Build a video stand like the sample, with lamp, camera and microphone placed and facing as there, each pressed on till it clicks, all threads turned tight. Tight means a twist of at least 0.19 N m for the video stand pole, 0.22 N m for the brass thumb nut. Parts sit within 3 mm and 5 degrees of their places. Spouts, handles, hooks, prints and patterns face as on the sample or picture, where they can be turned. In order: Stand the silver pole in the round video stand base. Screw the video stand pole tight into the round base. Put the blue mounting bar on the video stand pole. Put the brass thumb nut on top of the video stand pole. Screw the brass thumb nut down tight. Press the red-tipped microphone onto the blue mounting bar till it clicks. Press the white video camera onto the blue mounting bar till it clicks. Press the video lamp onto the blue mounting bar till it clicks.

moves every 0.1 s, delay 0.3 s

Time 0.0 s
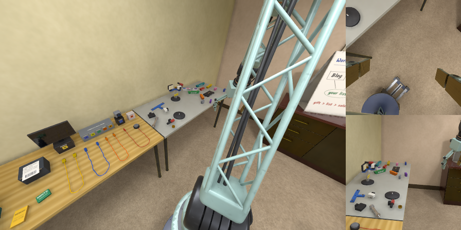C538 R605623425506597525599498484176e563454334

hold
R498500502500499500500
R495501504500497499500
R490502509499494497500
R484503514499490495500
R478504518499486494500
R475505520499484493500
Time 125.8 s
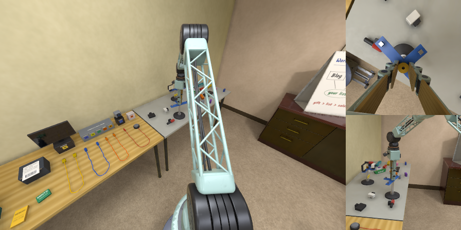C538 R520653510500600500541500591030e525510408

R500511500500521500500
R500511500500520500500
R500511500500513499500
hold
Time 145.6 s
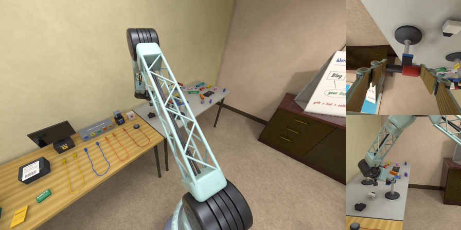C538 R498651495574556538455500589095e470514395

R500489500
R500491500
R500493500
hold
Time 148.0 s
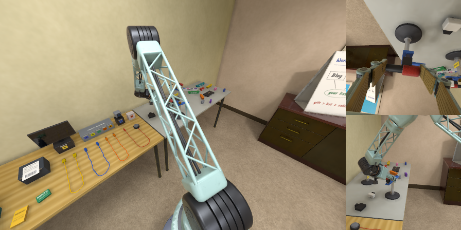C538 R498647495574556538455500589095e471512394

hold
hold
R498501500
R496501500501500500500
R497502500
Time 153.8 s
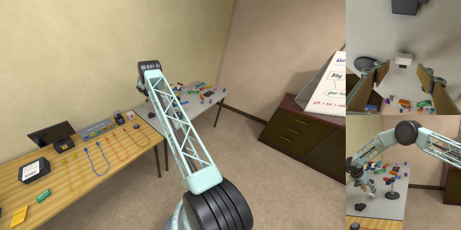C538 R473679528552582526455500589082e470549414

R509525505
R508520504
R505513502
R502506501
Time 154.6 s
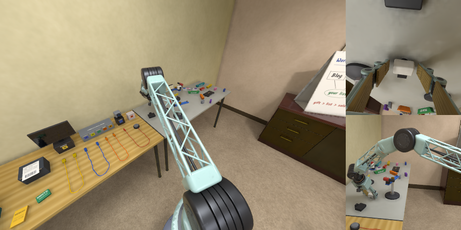C538 R478693530552582526455500589082e472558418

R500499500500500500460
R500500500500500500460
R500500500500500500460
R500500500500500500460
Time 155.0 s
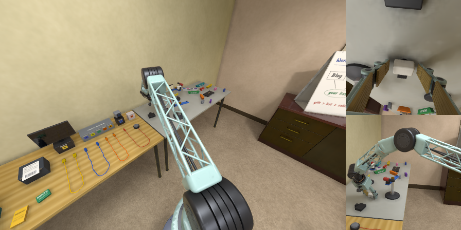C538 R478693530551582526455500589082e472558418

R500500500500500500490
R500500500500500500490
R500500500500500500490
hold
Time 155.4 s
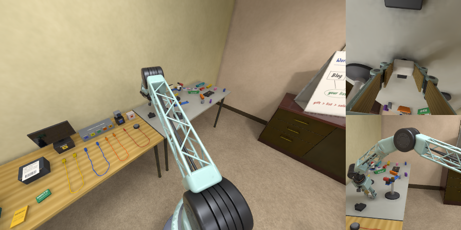C538 R478693530551582526455500589055e472558418

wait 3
R500496501
R500491501501500501500
R501485502503502503500
R503481504505503505500
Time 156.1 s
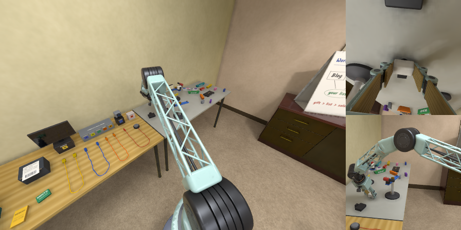C538 R478693530551582526455500589054e472558418

R505479505507505508500
R507478507509506511500
R508478508510507513500
R509479509510507514500
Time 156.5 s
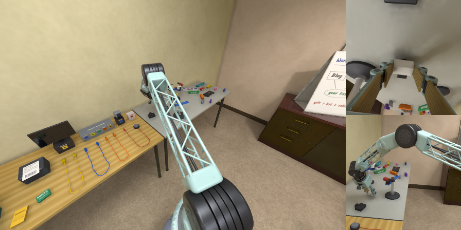C538 R479687531549582528457494590054e474552416

R509480509510507514500
R509480508510508514500
R510481507509508514500
R509481506509508514500
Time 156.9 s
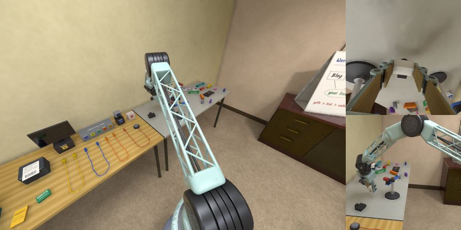C538 R482678535538585537470474592054e482537413

R510481506508508515500
R510481505508508515500
R511481505508508515500
R511482504507508515500
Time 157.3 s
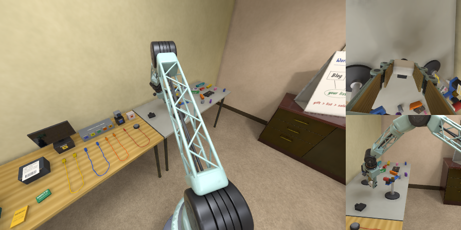C538 R486670538525585546488456589054e491525410

R512482503506508515500
R512482503506507515500
R512482502506507516500
R513483501506508516500
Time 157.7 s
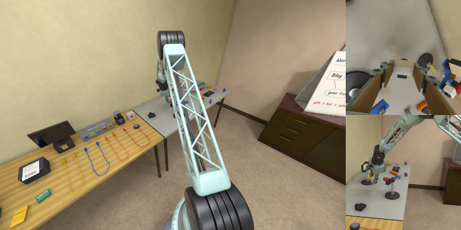C538 R490662540513583554510445583054e500515407

R514483498505508516500
R513485497505508516500
R514485496504508516500
R514488492504507516500
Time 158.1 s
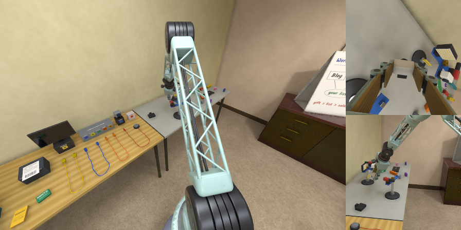C538 R496654541501580561533443575054e510507404

R514488491503507517500
R514489490503507517500
R513494485501507517500
R513493486501507517500
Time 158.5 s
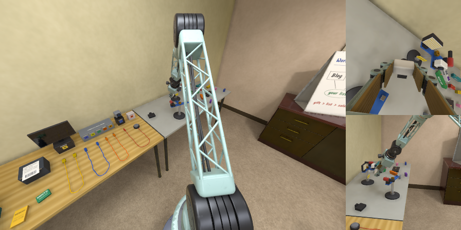C538 R501647541491575566553447567054e519501400

R512496483500506517500
R510499482499506517500
R509501482499506518500
R507501481498505517500
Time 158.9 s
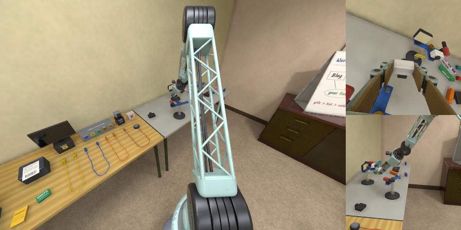C538 R508642535480568571574463556054e528497397

R506503483498505516500
R504503486498504513500
R503503490498502509500
R501502494499501506500
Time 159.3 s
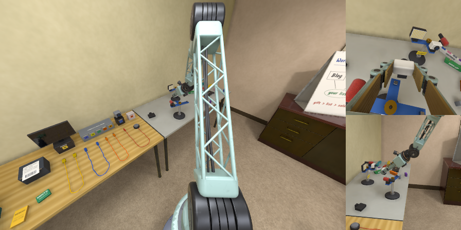C538 R512642527470562573586485549054e535495395

R500502497
R500501499500500501500
hold
hold
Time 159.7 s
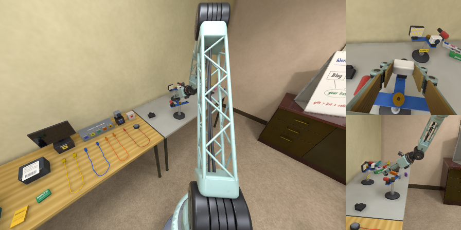C538 R513643522464558573590499545054e539495396

R500506501
R500511501
R500511501
R500507499
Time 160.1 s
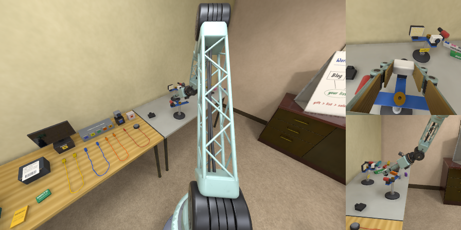C538 R513643522464558573590500545054e540495396

R500505499
R500506500
R500506500
R500506500
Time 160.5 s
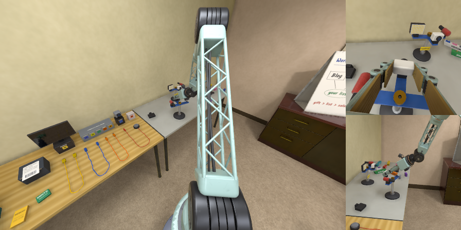C538 R513647522464558573590500545054e540498398

hold
hold
hold
hold
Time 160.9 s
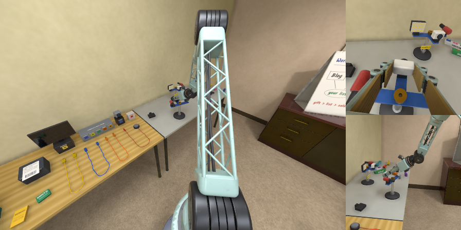C538 R513650522464558573589500545054e540500400

R500504501499500500500
R499507502
R499509503499500499500
R498512503499500499500
R498513503
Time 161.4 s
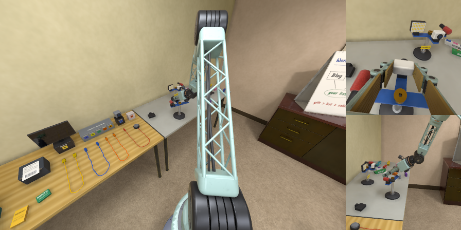C538 R513650522464558573589500545054e540500400

R498515503
hold
hold
R499511501
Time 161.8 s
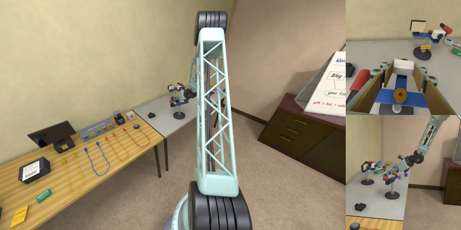C538 R513650523464558573589500545054e540500400

R500507500
R500503499500500500500
R500500499
R500499500
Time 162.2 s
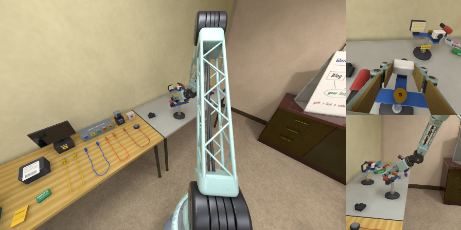C538 R513650523464558573590500545054e540500400

hold
hold
R500500500499500500519
hold
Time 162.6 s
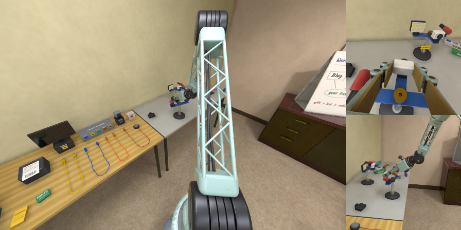C538 R514650522463557573589500545054e540500400

hold
hold
R500497500
R499491500
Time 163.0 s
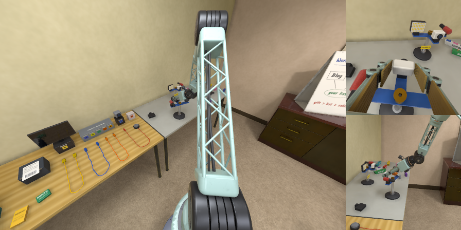C538 R514650522463558573589500545074e540500400

R498482501
R496476502499500499500
R490474504
R480476507498500499500
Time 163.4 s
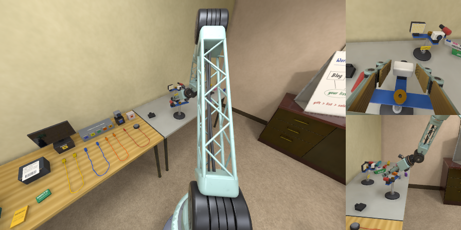C538 R513647522463558573589500545074e540499399

R468484511497499498500
R460493511497499498529
R455504508497499498500
R453511503497499498500
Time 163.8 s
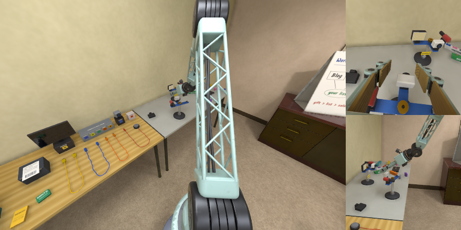C538 R507637525464560571589500545073e536492393

R454518498497499498500
R457524494496499498500
R459527490496499498500
R461529487497499498500
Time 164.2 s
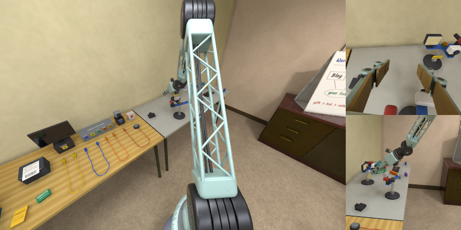C538 R487639527465565567588500547091e525493394

R463532484497499498500
R465532483496499498500
R467533480496499498500
R469535477496498498500
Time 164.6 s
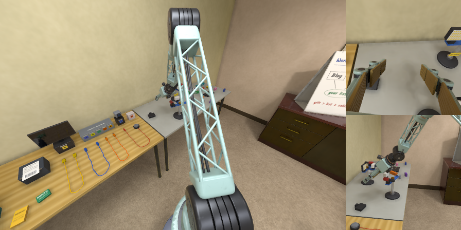C538 R470651522466570563588499548102e512498397

R471534476496498498500
R473534474496499499500
R476531475496499499500
R480525478497499498500
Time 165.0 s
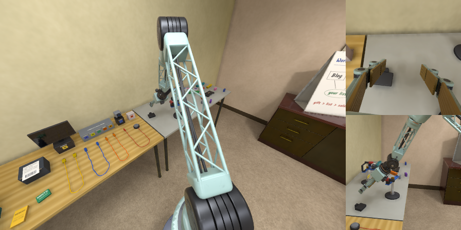C538 R456666514468574558587499549102e501505400

R486518483497499499500
R492511489
R498505495
R499501498499499500500
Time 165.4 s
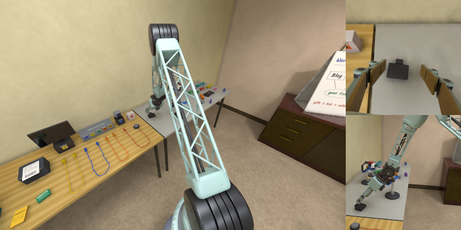C538 R446678504469578555586499550102e491510401

hold
hold
R499505501
R497510503
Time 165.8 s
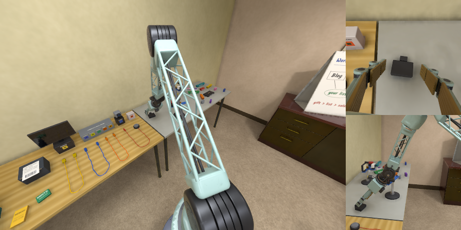C538 R445680502469578553586500551102e489511401

R496517506
R495522507
R495522507
R496518506
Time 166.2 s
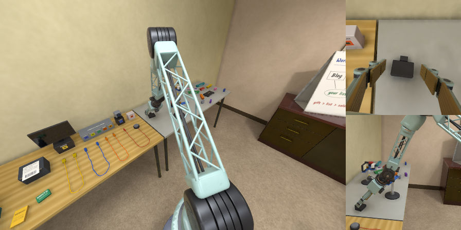C538 R444683503468579553586500551102e489513402

R498511504
R499506503
hold
hold
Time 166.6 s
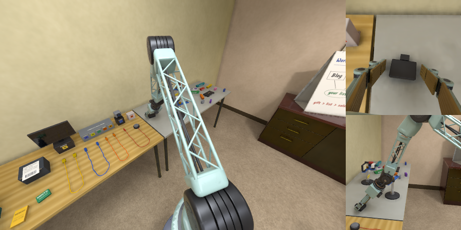C538 R442692505468579553586500551102e487521407

hold
R500500500500500500460
R500501500500500500460
R500500500500500500460
R500500500500500500460
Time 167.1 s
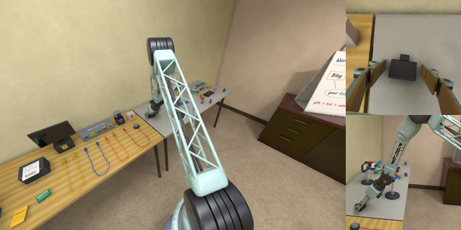C538 R442693506468579553586500551102e487522408

R500500500500500500460
R500500500500500500460
R500500500500500500490
R500500500500500500490
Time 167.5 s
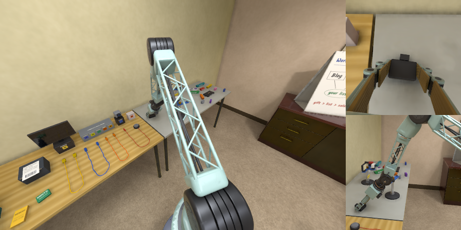C538 R442693506468579553586500551075e487522408

R500500500500500500490
hold
hold
hold
hold
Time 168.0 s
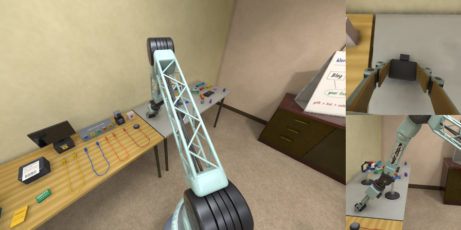C538 R442693506468579553586500551074e487522408

R500496500
R501490499
R505478497501499499500
R510469494501497497500
R515460491502495495500
R520455490503493493500
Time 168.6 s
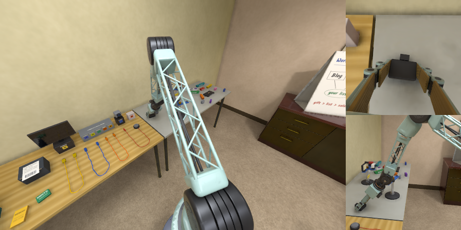C538 R442691506468578553586500551074e487521407

R524454489504491491500
R526456489504489490500
R525462491505488489500
R525465491506488488500
